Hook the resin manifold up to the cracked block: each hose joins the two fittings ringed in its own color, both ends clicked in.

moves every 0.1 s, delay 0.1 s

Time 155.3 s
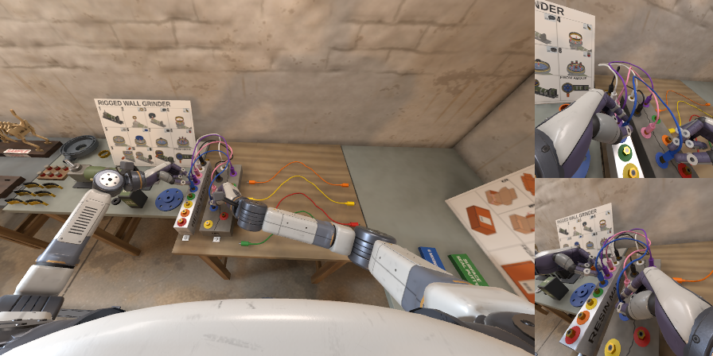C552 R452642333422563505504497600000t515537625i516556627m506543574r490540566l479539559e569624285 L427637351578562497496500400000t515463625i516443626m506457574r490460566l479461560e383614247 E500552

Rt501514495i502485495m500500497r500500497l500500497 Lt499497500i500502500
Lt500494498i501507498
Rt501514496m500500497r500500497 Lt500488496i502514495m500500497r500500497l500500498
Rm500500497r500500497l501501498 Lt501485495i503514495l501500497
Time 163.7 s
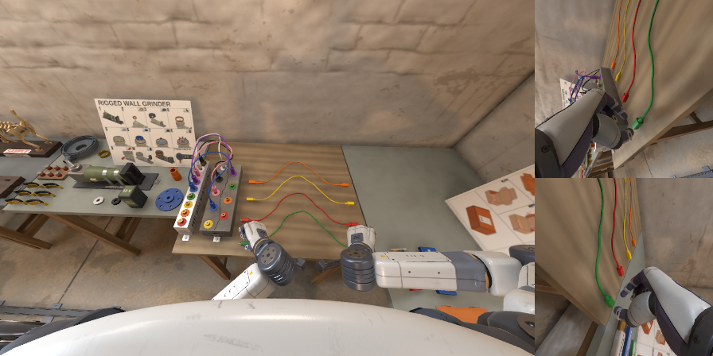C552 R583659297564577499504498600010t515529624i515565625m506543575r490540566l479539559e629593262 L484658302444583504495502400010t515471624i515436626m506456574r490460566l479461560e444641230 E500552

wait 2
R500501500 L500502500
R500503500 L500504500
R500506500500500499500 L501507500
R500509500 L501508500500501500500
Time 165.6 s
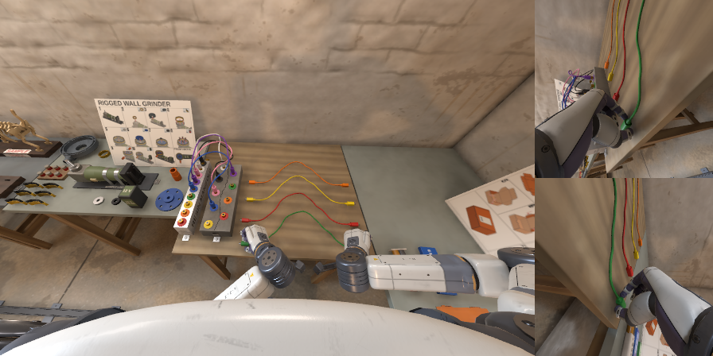C552 R583666298565576499504498600005t515532624i516561626m506543575r490540566l479539559e627597263 L484665302444583504495502400006t514469625i515440626m506456574r490460566l479461560e443641229 E500552

Rt500499500i500499500 Lt501493499i501507499
Rt501504499i501494498m500500499r500500499 Lt501495498i501505498
Rt501510497i502489496m500500497r500500497l501500498 Lt502490497i502510496m500500498r500500498l500500498
Rt501515495i502487495 Lt502485495i503515494m500500497r500500497
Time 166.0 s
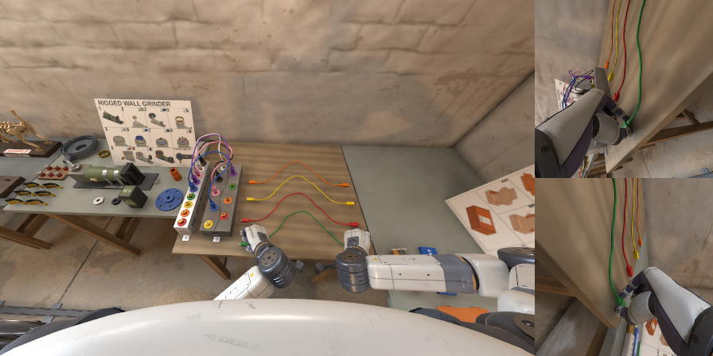C552 R583665298565576499504498600004t515532624i516558625m506543574r490540566l479539559e627597263 L484665302444583505495502400004t514467625i516441626m506456574r490460566l479461560e443641229 E500552

Rm500500497r500500497l501501497 Lt502484495i503516494l501500497
Ri502487496m500500497r500500497l501500497 Lm500500497r500500497
Ri502487495m500500497r500500497 Li502516494m500500497r500500497l501499497
Rt502513496m500500497r500500497l500500498 Lm500500497
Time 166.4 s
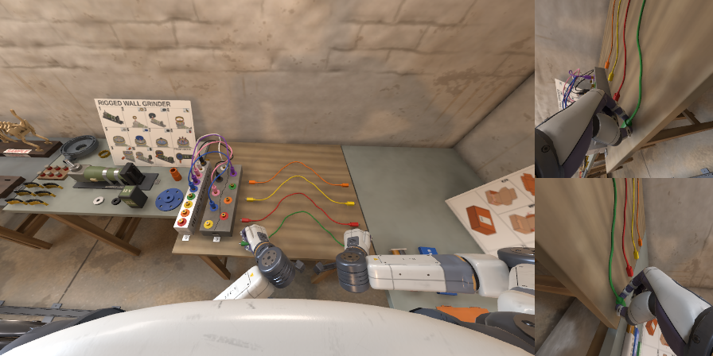C552 R583665298565576499504498600002t515534624i516558625m507544570r490540561l479539555e627597263 L484665302444583505495502400002t514466624i516442626m506456570r490460562l479461556e443641229 E500552

Rm500500497r500500497l500500498 Lm500500497r500500497l500500498
R500499500t502515495i503485494m500500497l500500498 L500499500t502483494i503518493m500500497l500500498
R500494500500500501500t502517494i503483493m500500497r500501497l500501498 L500492500503500499500t502481493i503520492m500500497r500499497l500500498
R500487502500500502500m500500497 L500483502507500498500t502484495i503517494m500500497l500499498
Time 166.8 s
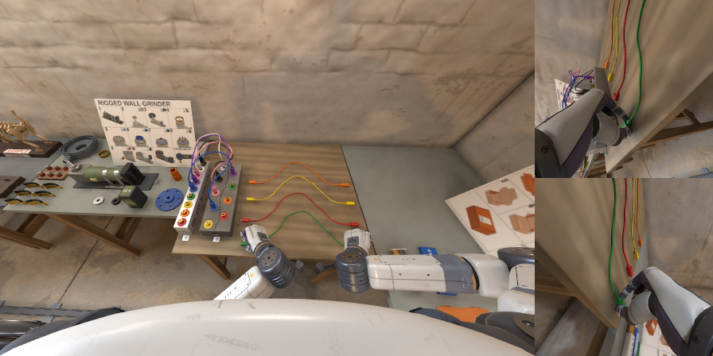C552 R583665297564577499504498600002t515534624i516558625m507544566r491540558l479539553e627596262 L484664302444583505495503400002t514466624i516442626m506456567r490460559l479460553e443641229 E500552

R501478506500500505500m500500497l500501499 L499470509509500495500t501490497i502512496m500500497r500499498l500499498e494500506
R501472511500500508500m500501498r499501499l500501499 L498461517510501492500t502491498i502510497m500500497r499499498e495500512
R501470518500500512500m500501498 L497454527510501489500m500499498l500499499e497501518
R499472523501500514500 L497453532509502487500r499499499e500501520
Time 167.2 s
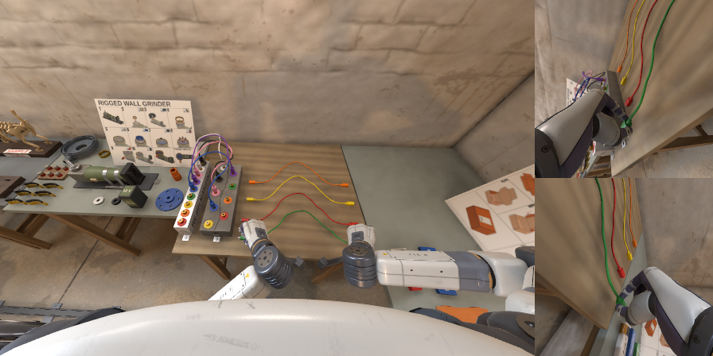C552 R583655302556583499504498600002t515534624i516558625m507545563r490541557l478541552e632588261 L484651308453587517495517402003t514467625i516442626m506456563r490459556l478459551e441641233 E500552

R496473526501500515500r500502499l500501499 L495454535508503485500t501490497r500498500e500500524
R492474529501500515500 L493455536508504485500e499499525
R487477531500500515500 L489456538508504485500e498498527
R482481532500500515500 L487457538507504486500e489495535
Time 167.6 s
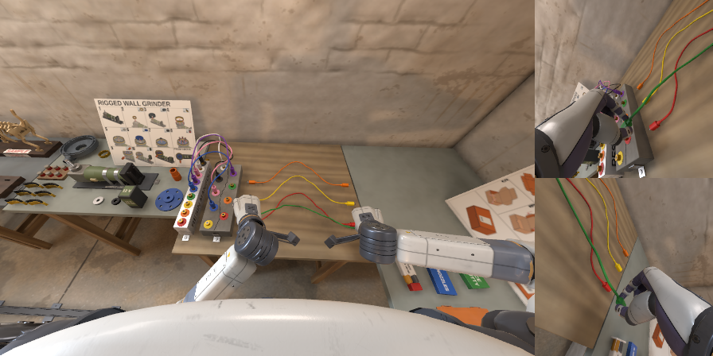C552 R579645313538592500505498600002t515534624i516558625m507545563r490543556l478542551e636579259 L482633323472592528495528404003t514467625i516442626m506455563r490457556l478459551e441641243 E500552

R477484533500500515500 L485457538508504486500e472489547
R472486533501500515500 L483458536507505486500e465486547
R465485532501500516500 L478460532506505486500e470487534
R460483531501500516500 L476464527504506485500e479490520
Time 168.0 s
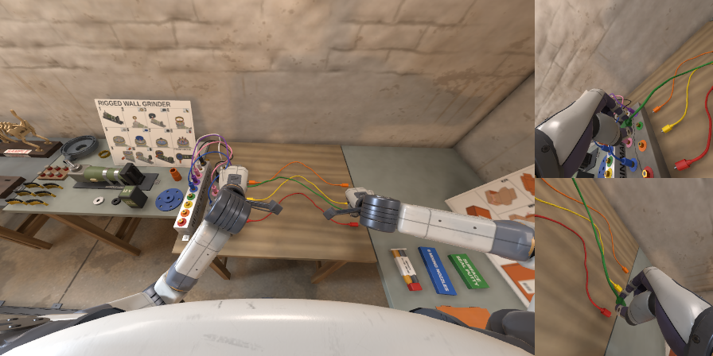C552 R568640325518598500505499600002t515534624i516558625m507545563r490543556l478542551e633579265 L476616337492592538495537407003t514467625i516442626m506455563r490457556l478459551e430637259 E500552

R457480529501499515500 L475471521503506485500e481493511
R457478526501499514500 L476479518501506486500e482494506
R455476525501500515500 L475487517500506487500
R455475524501500515500e480503529 L475493517499506487500
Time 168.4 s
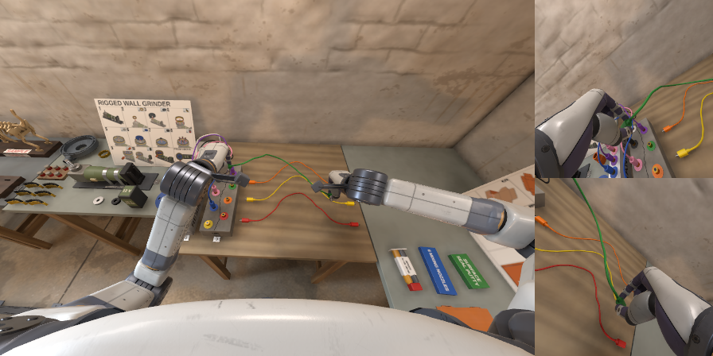C552 R550631337497600501505499600002t515534624i516558625m507545563r490543556l478542551e626582277 L467606346513591539495540409003t514467625i516442626m506455563r490457556l478459551e423634263 E500552

R455475522500500515500 L474499516499505487500
R455474521500500514500 L474500516500505487500
R453474520501500515500 L474501516500506486500
R453474520501500515500 L474501517499506486500
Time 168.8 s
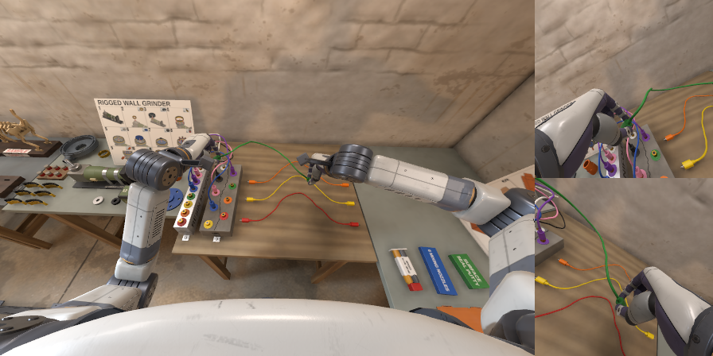C552 R531620346478597502505499600002t515534624i516558625m507545563r490543556l478542551e617584288 L458606352532587536495540408003t514467625i516442626m506455563r490457556l478459551e416632260 E500552

R453475519501500515500e475504523 L474501517499506486500
R453475518501500515500 L473501517499506486500
R451478515501500516500 L473502517500506486500
R449481513500500516500 L472502518499506485500
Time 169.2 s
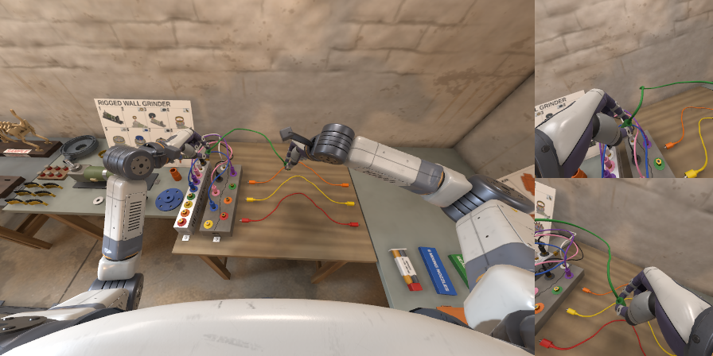C552 R511611353458591503505500600002t515534624i516558625m507545563r490543556l478542551e606586297 L448606359552580532495539408003t514467625i516442626m506455563r490457556l478459551e410630259 E500552

R447486510500500517500 L471502517498506485500t502491497
R446491509501500517500e467515513 L470503514496506484500
R447499506501500518500e469519508 L471507506493506484500
R450506504501500517500 L473513498491505484500
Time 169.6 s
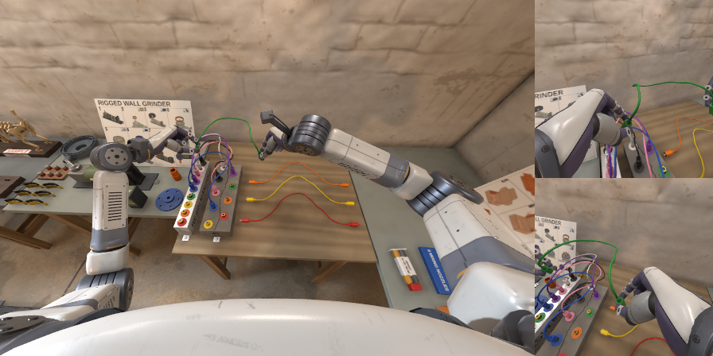C552 R489606356438579503505500600002t515534624i516558625m507545563r490543556l478542551e593592303 L437607364570568522496535407003t515467624i516442626m506455563r490457556l478459551e407628262 E500552

R453518502501500516500 L475523487489505485500
R458528502501500514500 L478531479488504487500
R465541501501500510500 L482537470487502491500
R474548501e479528487 L487538466486501495500
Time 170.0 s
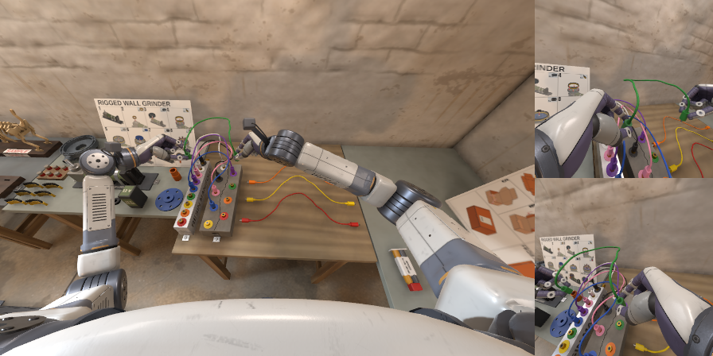C552 R471616358425566503504500600002t515534624i516558625m507545563r490543556l478542551e582605300 L429617356582557509496521402004t515467624i516442626m506455563r490457556l478459551e405628256 E500552

R484550500500501502500e486523486 L492538465487500498500
R493545500e492518487 L497535469488500500500
R499539500 L500529477490500501500
R501533500 L501523485493501501500
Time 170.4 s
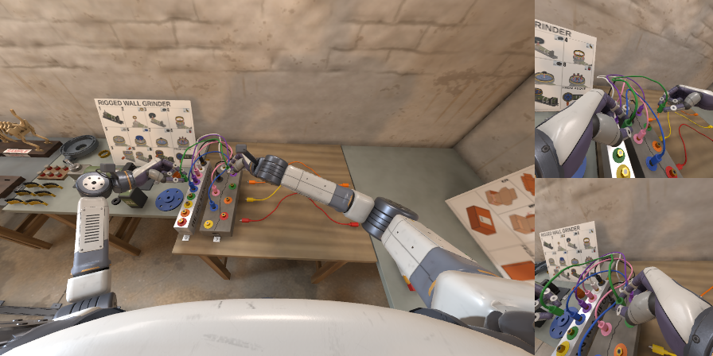C552 R467634358423564504505501600002t515534624i516558625m507545563r490543556l478542551e577613296 L426632344583556499497504400004t515467624i516442626m506455563r490457556l478459551e404630244 E500552

R501523500 L500516493496501500500
R500516500 L500512497
R500509500 L500507500
R500505499 L500503500
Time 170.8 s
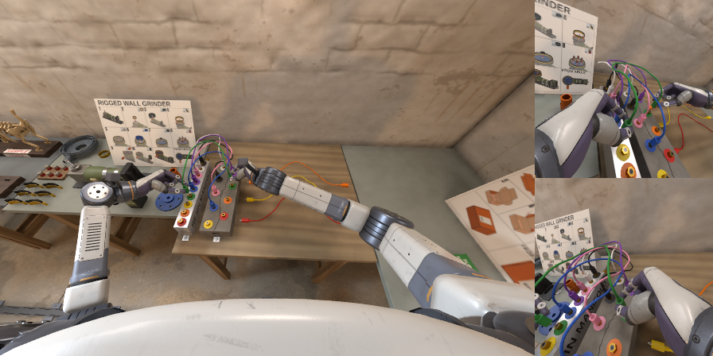C552 R467641358423564504505500600002t515534624i516558625m507545563r490543556l478542551e576616293 L426636342583556497496500400004t515467624i516442626m506455563r490457556l478459551e404631242 E500552

L500501500
hold
hold
R500503500501499500500t503520493i503481492 L500503501502500500500t502489497i501511496r500500499
R500507500502499501500 L500505502503500500500
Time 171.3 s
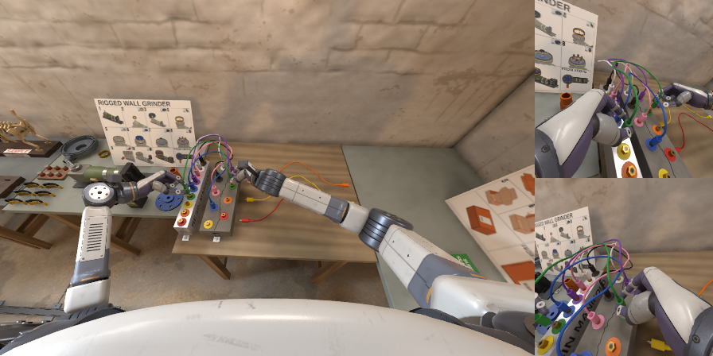C552 R467642358423564504505500600002t515534624i516558625m507545563r490543556l478542551e576616292 L426637342583556497496501400003t515467624i516442626m506455563r490457556l478459551e404631242 E500552

R500508500 L500506501503500500500
R500505500501500501500 L500505501
R500504500 L500505500
R500506500 L500505500
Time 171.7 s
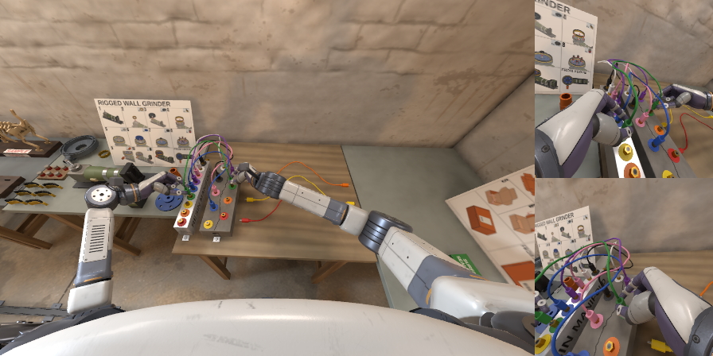C552 R467644358423563504504499600002t515534624i516558625m507545563r490543556l478542551e576617291 L426639342583556499496504400003t515467624i516442626m506455563r490457556l478459551e405632242 E500552

R500505500 L500504500
R500505500 L500504500
Lt500487496i502513495
Lt500485495i502515494
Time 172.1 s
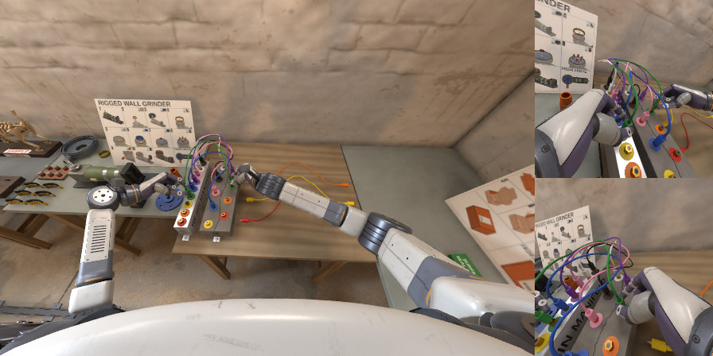C552 R467645358422563504504498600002t516534624i516558625m507545563r490543556l478542551e576618291 L426640343583556499496504400003t516467624i516442626m506455563r490457556l478459551e405632242 E500552

Lt500482495i503517494
Lt500480494i503519493
Lt501478492i504521491
Li504523490
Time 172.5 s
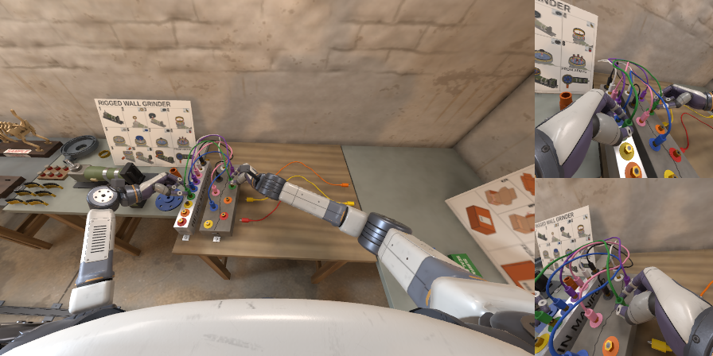C552 R467645358422563505504498600002t516534624i516558625m507545563r490543556l478542551e576618291 L426640343583556499496504400003t516466625i516442626m506455563r490457556l478459551e406632242 E500552

R500505500500499499500t502525490i505476489 L500504500499499500500t501473489i505527487
R501507501500497499500t502526489i505475488 L500506499499496500500t501472488i505528486
R501509501499494499500 L500507499500493500500i504529485
R501511502499491499500t502526489i505474488 L500509499500491500500
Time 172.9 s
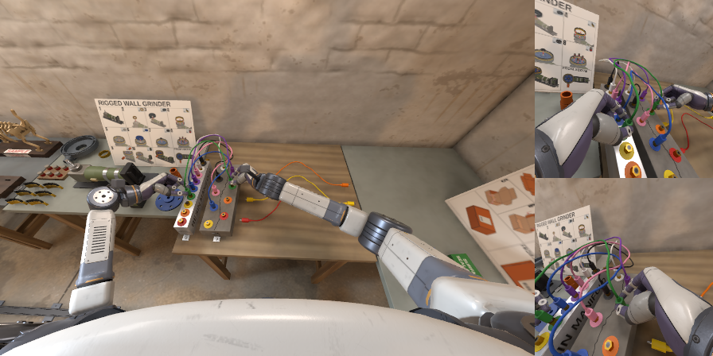C552 R467646358422563503502497600002t516534624i516558625m507545563r490543556l478542551e577616292 L426641343583556502499504400002t516466624i517442626m506455563r490457556l478459551e407633240 E500552

R500511502499491499500 L500509499499491500500
R500510502499494499500 L500509500e510505492
R500510500499500499500 L500509501499501501500
R500510499499507499500e495514488 L500509502499508501500
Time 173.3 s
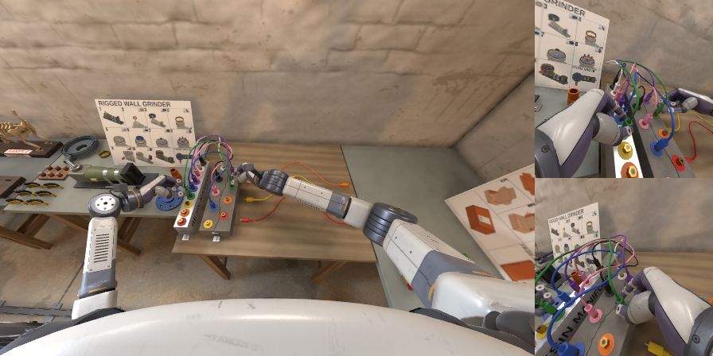C551 R467646359422563495492497600001t517535624i516558625m507545563r490543556l478542551e578613296 L426641343583555510508505400002t516466624i516442626m506455563r490457556l478459551e409634238 E500552

R500510498499510499500e492519484 L500508502499510500500
R499509499499509499500 L500508502498509500500
R499509500499506498500
L500508500499503501500
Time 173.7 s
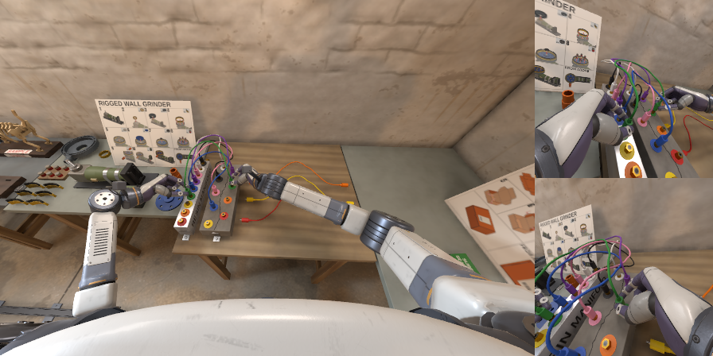C551 R467646358422562505503497600001t517535624i516558625m507545563r490543556l478542551e576618291 L426641343583555500497505400002t517466624i516442626m506455563r490457556l478459551e406632243 E500552

hold
hold
Rt500525489 Lt498473488
L501507500
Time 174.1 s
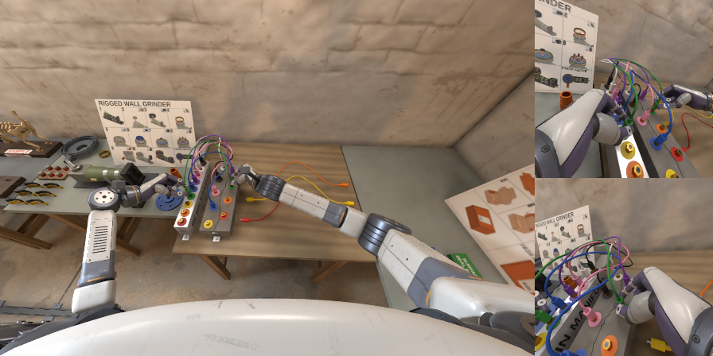C551 R467646358422563505504497600001t517535624i516558625m507545563r490543556l478542551e575618291 L426641343583556500496505400002t517466624i516442626m506455563r490457556l478459551e406632243 E500552

R500506501 L501505500
R500504501t499519493i503480492 L501504500t499479492i504522490
R500502501t500507498i501493498 L500503501t500493498i501508497
R500502500t500499500i500501500 L500502501t501501500i500499500
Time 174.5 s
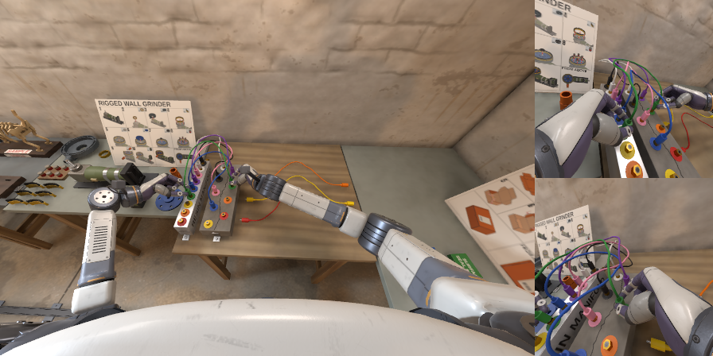C552 R467646358423563505504497600002t516535624i516558625m507545563r490543556l478542551e576618291 L426641343583556499496505400002t516466624i516443625m506455563r490457556l478459551e406632242 E500552

R500501500t501497500i500503500 Lt501503500i500497500
R499501500499500500500 L500501500499500500500t501504500i500496500
R499498501 L500498500
R499495501 L500495499t500501500
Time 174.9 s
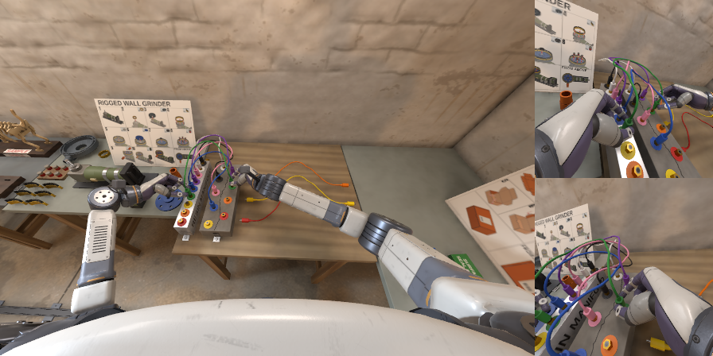C552 R467646357423563504504499600006t517531624i516561625m507545563r490543556l478542551e576618290 L426641342583556498496504400009t517471624i516438625m506455563r490457556l478459551e406632242 E500552

R500491500m500500502r500499501l500499501 L501492499
R500490500 L501490499
R500492500t499500500i500501500r500499502l500499502 L500492500
R499496500m500500502l501498503 L500496500i500499500m500500501r500500501l500500501
